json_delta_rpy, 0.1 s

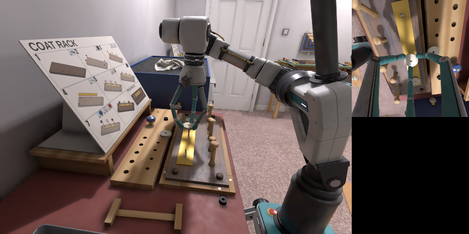R 507 37 70, 0 0 -100, 76 -65 0, 36, tips 0 -22 199, 21 13 199, -23 14 199. Base. Camera 485 605 362, 11 -90 -42, -99 -13 3

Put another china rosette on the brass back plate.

{"arm": {"position": {"x": -1.0, "y": 1.3, "z": -2.0}, "grip": 0.12}}
